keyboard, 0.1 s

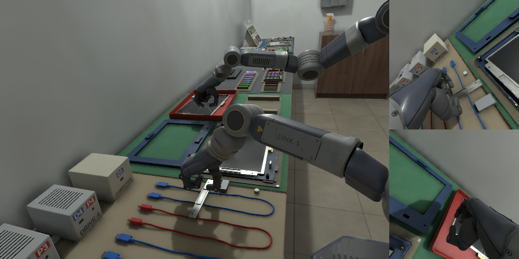R 15 390 1042, 0 100 0, -94 0 33, 11, tips 17 29 106, 17 65 108, 6 44 74, -10 40 66, -21 39 60. L -25 423 529, -2 100 -4, 94 0 -33, 14, tips 17 -27 106, 17 -68 108, 7 -44 74, -10 -40 66, -22 -39 60. Base. Camera 444, -4 42 90, 100 10 0

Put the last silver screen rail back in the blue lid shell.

L> f4 x1
